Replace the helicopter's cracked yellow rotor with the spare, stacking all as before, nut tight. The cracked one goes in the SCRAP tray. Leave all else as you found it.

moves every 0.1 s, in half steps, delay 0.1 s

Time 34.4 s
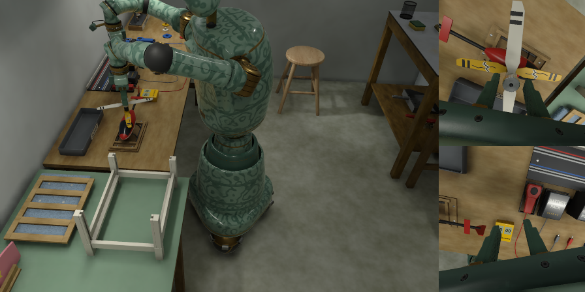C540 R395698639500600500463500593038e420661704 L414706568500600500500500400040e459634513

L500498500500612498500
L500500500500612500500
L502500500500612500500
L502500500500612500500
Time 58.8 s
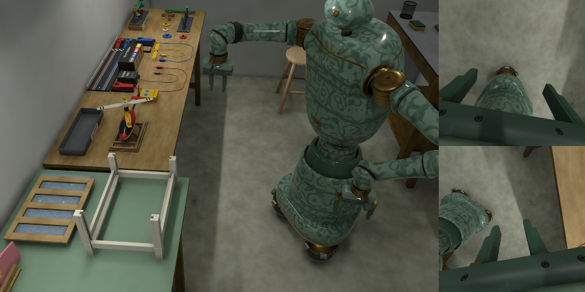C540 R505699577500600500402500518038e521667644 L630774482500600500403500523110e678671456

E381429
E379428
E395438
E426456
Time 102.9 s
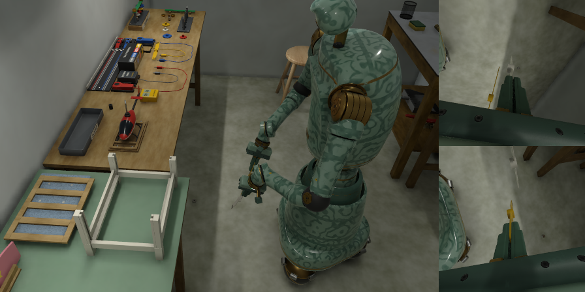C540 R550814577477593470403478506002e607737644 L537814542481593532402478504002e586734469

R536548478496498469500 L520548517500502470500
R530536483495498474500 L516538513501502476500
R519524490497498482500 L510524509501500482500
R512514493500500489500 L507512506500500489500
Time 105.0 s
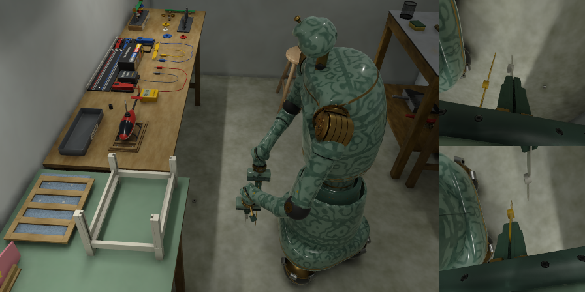C540 R558848573499594467400501505002e598763640 L542849545502595532400501505002e577761476

R500534500e498540505 L500534500e495542493
R500536500e497540503 L500536500e495542493
R500540500e495540504 L500538500e496542495
R500538500e495540504 L498538501e496542495
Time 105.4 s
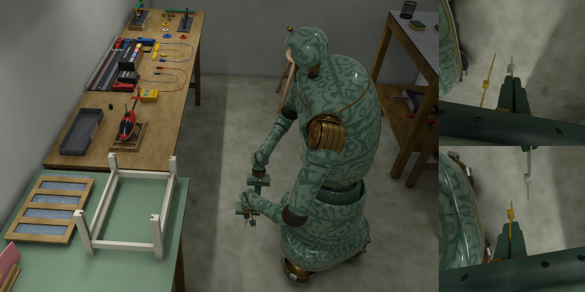C540 R558857573499594467400501505002e597772641 L542857545502595532400501505002e576770475

R500536500e497540503 L500536500e496542495
R498536501e497540503 L500536500e496542495
R498536501e495540504 L500536500e496542495
R498538501e495540504 L498536501e496542495
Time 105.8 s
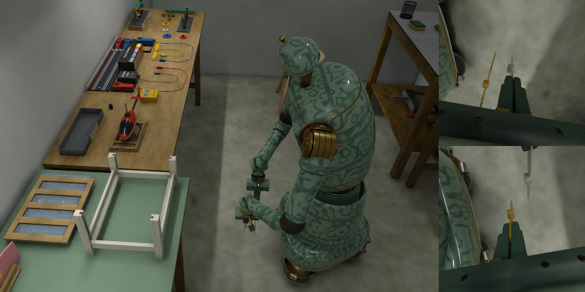C540 R558866573499594467400501505002e596780642 L542866545502595532400501505002e575779474

R498536501501500502500e495540504 L498536501e496542495
R498530501e498540505 L497530499e496540491
R497522499e499534507 L497520499501500502500e497534488
R497512499e499520503 L498510501e498520494
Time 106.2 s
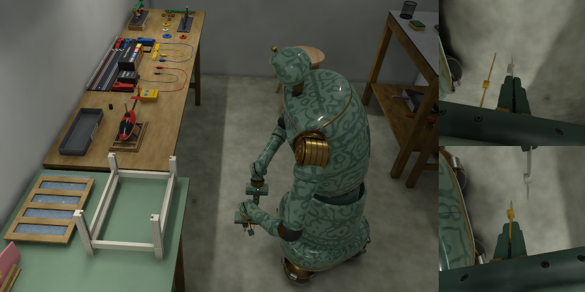C540 R557873573499594467400501505002e596789643 L541873545502595532400501505002e575788472

R498502501501500502500e500504500 L498502501
hold
R502500499
hold
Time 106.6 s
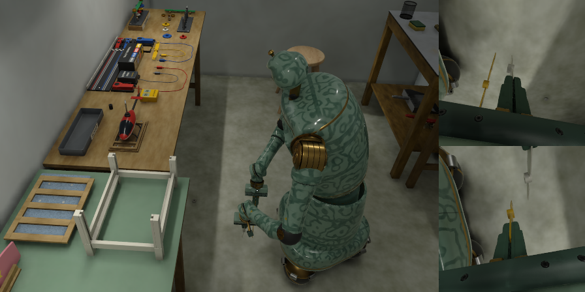C540 R557874573498595468400500505002e596789643 L541874545502595533400500505002e574789472

hold
hold
B502498500
B504497500
B505495500
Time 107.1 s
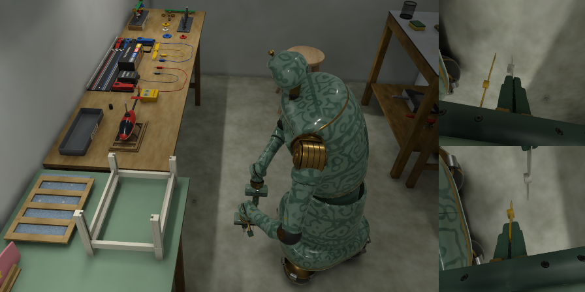C540 R556874573498595468400500505002e595789644 L541874546502595533400500505002e574789473

B507493500
B509492500
B511491500
B513489500
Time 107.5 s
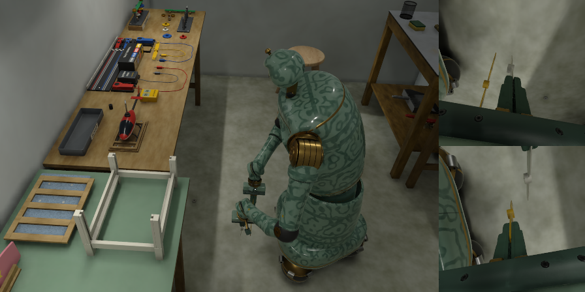C540 R553874576498595468400500505002e591789647 L537874549502595533400500505002e570789476

B514487499
B515485499
B517484500
B518484500
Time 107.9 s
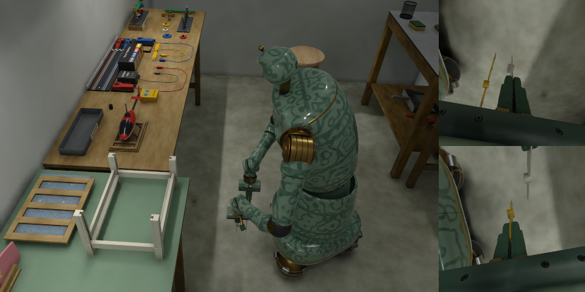C540 R547874583498595468400500505002e585789654 L531874556502595533400500505002e563789483

B520483500
B521481500
B522480499
B523479499
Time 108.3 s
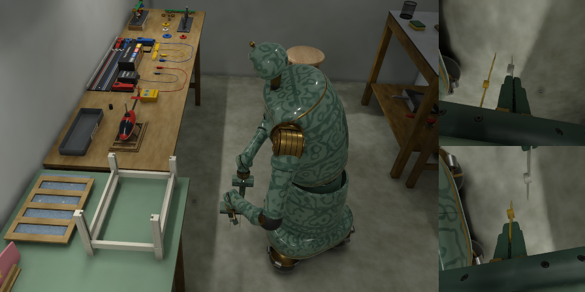C540 R538874592498595468400500505002e576789663 L523874564502595533400500505002e554789492

B524478500
B524478500
B525477499
B525477499
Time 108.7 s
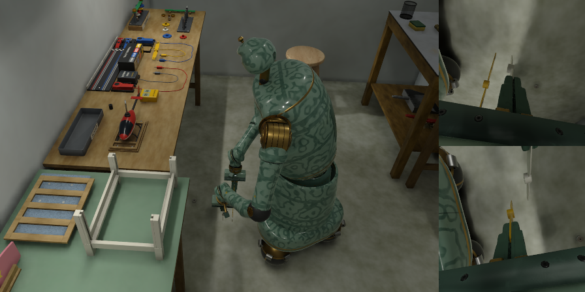C540 R528874602498595468400500505002e566789674 L512874575502595533400500506002e544789503

B526476500
B526476500
B527476500
B527476499
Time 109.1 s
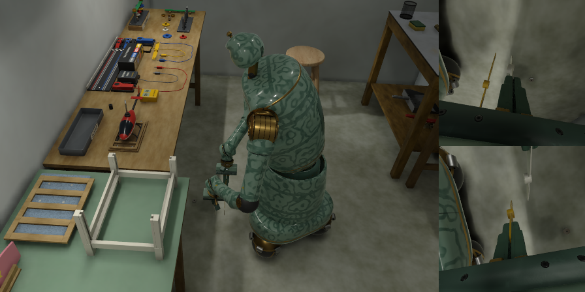C540 R517874614498595468400500505002e555789685 L501874586502595533400500506002e533789514

B526476499
B525477499
B525477500
B525477500
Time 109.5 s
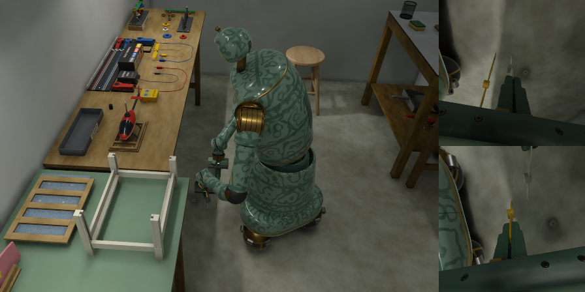C540 R506874625498595468400500506002e544789696 L490874598502595533400500506002e522789526

B524478500
B524479499
B523480499
B521480500
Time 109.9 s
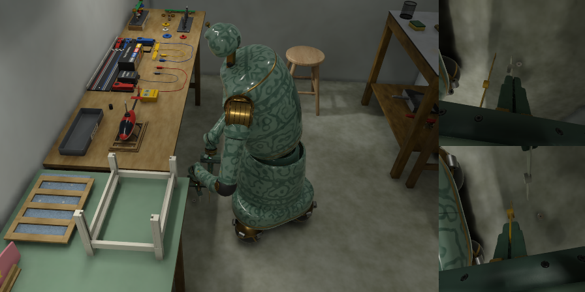C540 R496874636498595468400500506002e534789707 L480874608502595533400500506002e512789536

B520481500
B519483500
B518484500
B517485500
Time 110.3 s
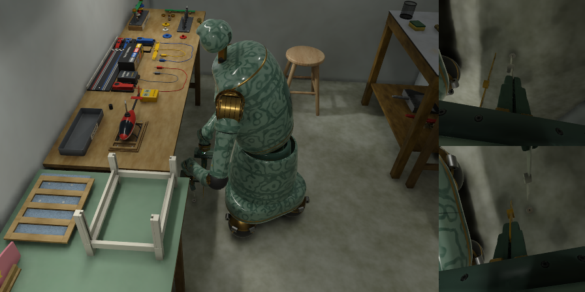C540 R488874644498595468400500506002e526789715 L472874617502595533400500506002e504789544

B515486499
B513488499
B512489500
B510491500
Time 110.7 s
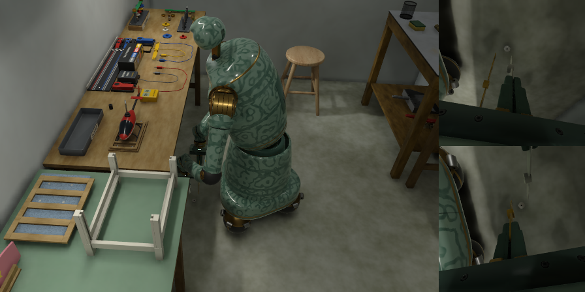C540 R482874651498595468400500506002e521789721 L466874623502595533400500506002e498789550

B508492500
B507494500
B505496500
B503498500
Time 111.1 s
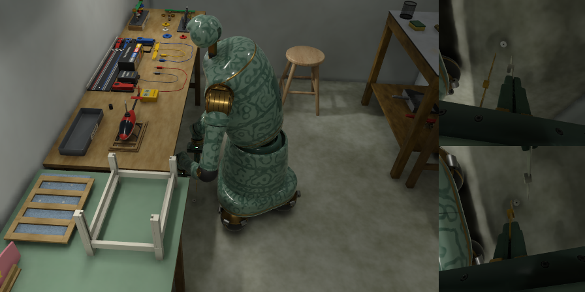C540 R478874654498595467400500506002e518789724 L462874627502595532400500506002e495789553

hold
hold
hold
R502504499 L502504499
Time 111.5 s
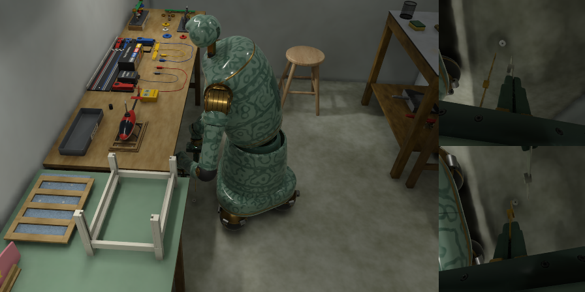C540 R478874654498595468400500506002e517789724 L462874627502595533400500506002e494789554

R502510499 L504510498
R504520498 L506520499
R505530498 L509528500
R505536498 L511534500
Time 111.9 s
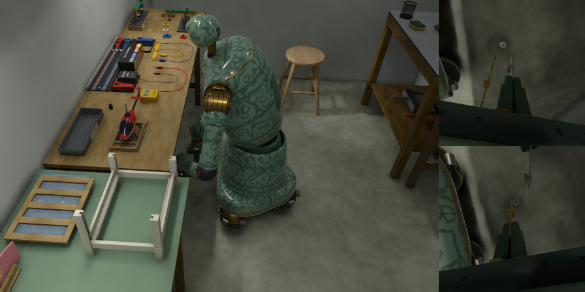C540 R479879654498595468400500506002e517790722 L463878627502594533400500506002e495789555

R505536498 L512536497
R505536498 L512536497
R505536498 L510534498
R505534496 L510532498
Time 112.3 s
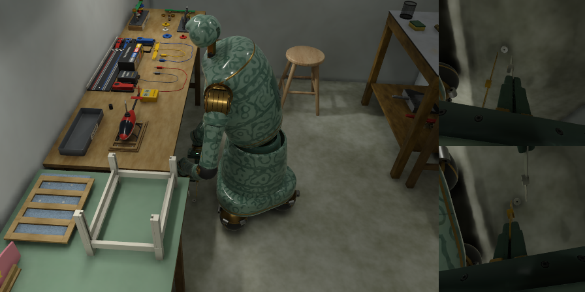C540 R480887653498595468400500506002e515791718 L466887627502595533400500506002e495790559

R505530498 L511530500
R505522498 L508522499
R504514498 L504512500
hold
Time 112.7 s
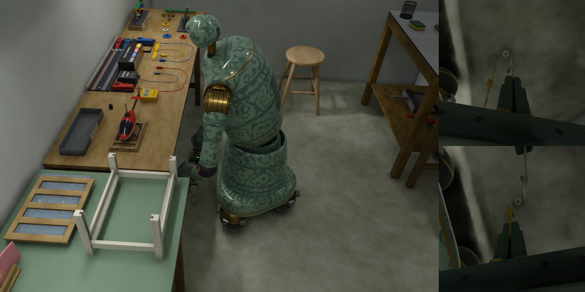C540 R481893653498595468400499506002e513792714 L467892627502595533400500506002e495791563

R500500500
L499500498
hold
hold
R500500500 L500500500
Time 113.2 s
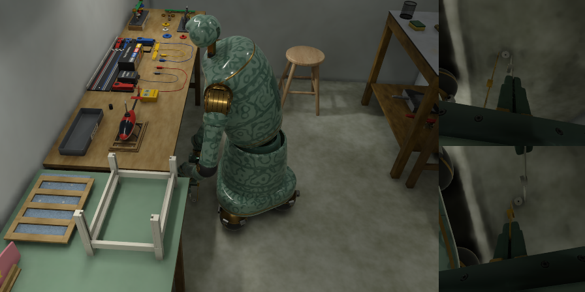C540 R481893653498595468400499506002e513792714 L467892626502595532400500506002e495791563

R498502501 L502502499
R498506501 L504506498
R496508502 L504508498
R496508500 L504508498
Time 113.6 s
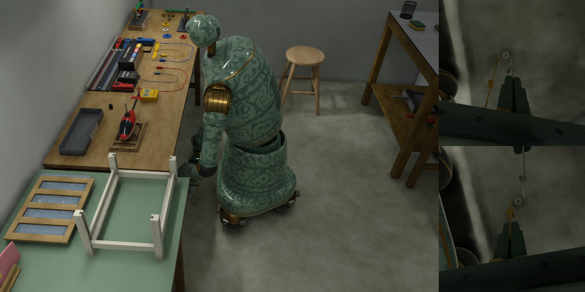C540 R480894653498595468400499506002e512792713 L468894626502595532400500506002e495791563

R496508500 L504508498
R497506499 L502506499
R498504501 L502504499
hold
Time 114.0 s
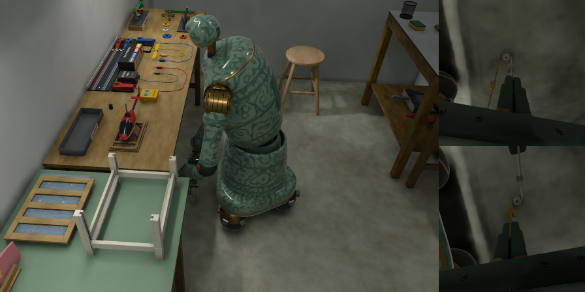C540 R479896653498595468400499506002e511792712 L468895626502595532400500506002e495791564

hold
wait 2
R497500499 L503500501
R496500500 L504500500
R496500500 L506500499
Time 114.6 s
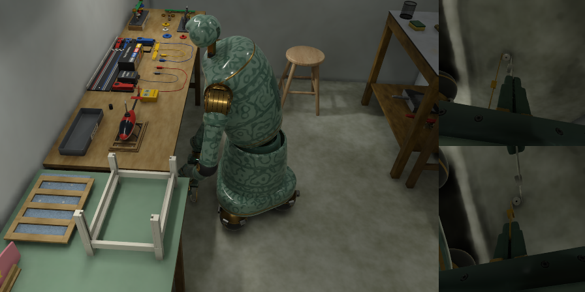C540 R479896653498595468400499506002e510793712 L468895626501595532400499506002e495791564

R496500502 L506498499
R496500502 L507498501
R496500502 L504498500
R496500502
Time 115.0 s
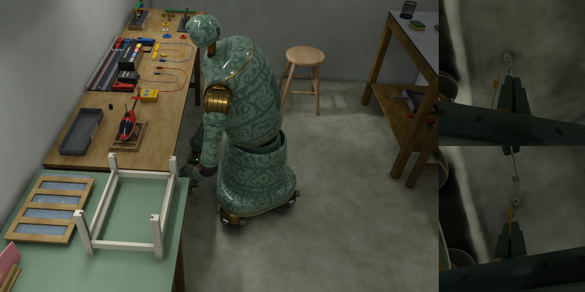C540 R478896653499595468400500506002e509792712 L469895626501595532400499506002e496791564

hold
L503500501
hold
hold
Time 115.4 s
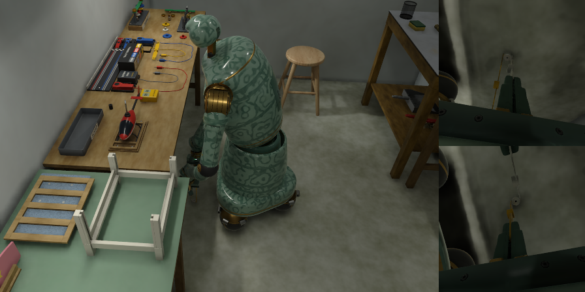C540 R478896653499595468400501505002e509792712 L469895626501595532400499506002e496791564

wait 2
R497500499 L504498500500502496500
hold
R496496500500502504500 L504496500
R496494500 L504494500
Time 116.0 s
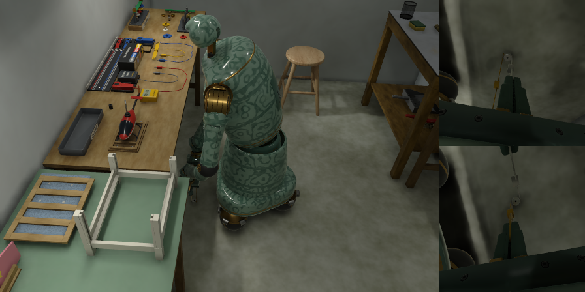C540 R478896653499595468400501505002e509792712 L470895626501595532400499506002e496791563

R496490500 L504490500
R496486502 L504486500
R496484502 L504484498
R496482500 L504484498
